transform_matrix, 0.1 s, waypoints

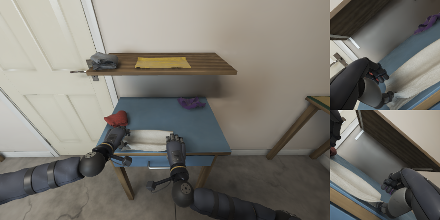R 508 -21 834, 78 7 -62, 61 6 79, 28, tips 15 25 124, 21 68 125, 4 68 125, -13 68 122, -28 71 109. L 536 186 838, 52 -7 -85, -84 11 -53, 28, tips 15 -25 124, 21 -68 125, 4 -68 125, -13 -69 122, -28 -71 109. Base. Head 0 38. Camera 137 0 1329, 79 0 -62, 0 -100 0
right matrix: -0.096 0.612 0.785 0.508 0.995 0.065 0.071 -0.021 -0.007 0.788 -0.616 0.834; gripper: 0.028; thumb: 0.015 0.025 0.124; index: 0.021 0.068 0.125; middle: 0.004 0.068 0.125; ring: -0.013 0.068 0.122; little: -0.028 0.071 0.109
left matrix: -0.135 -0.841 0.524 0.536 -0.991 0.112 -0.074 0.186 0.003 -0.530 -0.848 0.838; gripper: 0.028; thumb: 0.015 -0.025 0.124; index: 0.021 -0.068 0.125; middle: 0.004 -0.068 0.125; ring: -0.013 -0.069 0.122; little: -0.028 -0.071 0.109
base: 0.000 0.000 0.000
head: -0.002 0.664

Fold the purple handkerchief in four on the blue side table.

right matrix: -0.096 0.606 0.790 0.506 0.995 0.064 0.071 -0.021 -0.008 0.793 -0.609 0.836; gripper: 0.029; thumb: 0.016 0.024 0.125; index: 0.021 0.069 0.126
left matrix: -0.135 -0.841 0.524 0.537 -0.991 0.113 -0.074 0.186 0.003 -0.530 -0.848 0.841; gripper: 0.029; thumb: 0.015 -0.024 0.124; index: 0.021 -0.069 0.125; middle: 0.004 -0.069 0.125; ring: -0.013 -0.068 0.122; little: -0.027 -0.071 0.109
base: 0.000 0.000 0.001
head: 0.000 0.663
